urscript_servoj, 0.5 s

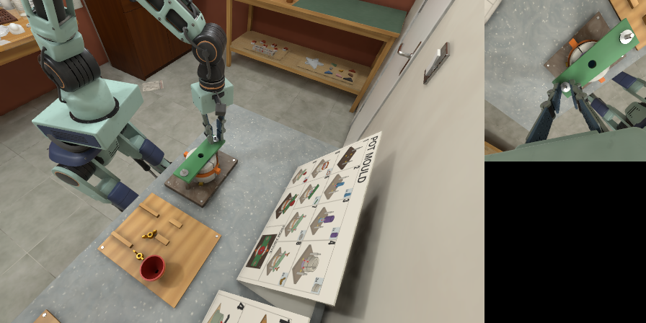R joints 20 17 20 115 -8 49 49, 449 -18 970, 0 0 -100, -71 -71 0, 22. Torso joints 343. Base. Camera 602 -495 1482, -8 61 -79, 98 20 6
servoj([0.3450, 0.2945, 0.3479, 2.0082, -0.1317, 0.8566, 0.8622])
rq_move(215)
set_torso([0.343])
set_base([0.000, 0.000, 0.0000])

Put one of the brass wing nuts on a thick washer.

rq_move(192)
